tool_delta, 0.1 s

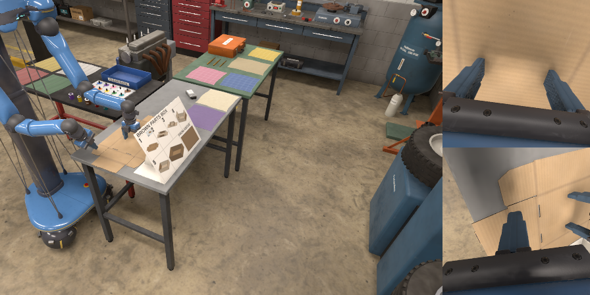R -627 1016 1227, 18 88 43, 34 -47 82, 0. L -465 1078 1389, 0 100 0, 93 0 -38, 94. Base. Camera 1093, 4 62 78, 100 -6 0

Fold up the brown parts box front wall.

R500500500500500500501 L490485501500500500501 B500500500
